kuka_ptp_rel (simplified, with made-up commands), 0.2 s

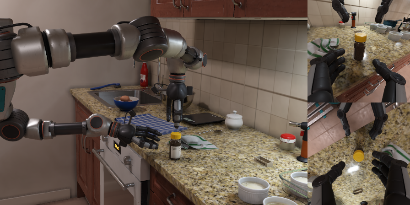R joints 99 18 -125 48 -61 74 151, 711 -189 154, 0 0 -100, 61 79 0, 67, tips 0 -44 145, 23 41 147, 0 41 147, -23 41 147. L joints 27 3 -39 73 -135 21 -118, 659 -134 61, 68 -69 -26, -71 -70 0, 69, tips 0 44 145, 23 -42 147, 0 -42 147, -23 -42 147. Torso joints 816. Camera -191 -1120 511, 63 74 -22, 77 -64 3

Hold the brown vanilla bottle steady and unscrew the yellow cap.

R: PTP_REL {A1 -0.38, A2 -0.08, A3 -0.11, A4 -0.15, A5 -0.05, A6 -0.38, A7 0.79}
R: GRIP(53.6)
R: SET_thumb({thumb_x 0.0, thumb_y 8.5, thumb_z -2.0})
R: SET_index({index_x 0.0, index_y -0.1, index_z 0.0})
R: SET_middle({middle_x 0.0, middle_y -0.1, middle_z 0.0})
R: SET_ring({ring_x 0.0, ring_y -0.1, ring_z 0.0})
L: PTP_REL {A1 5.90, A2 0.42, A3 -10.05, A4 -8.80, A5 10.84, A6 -11.44, A7 -2.64}
L: GRIP(61.4)
L: SET_thumb({thumb_x 0.0, thumb_y -1.6, thumb_z 0.0})
L: SET_index({index_x 0.0, index_y 3.0, index_z 0.0})
L: SET_middle({middle_x 0.0, middle_y 3.0, middle_z 0.0})
L: SET_ring({ring_x 0.0, ring_y 3.0, ring_z 0.0})
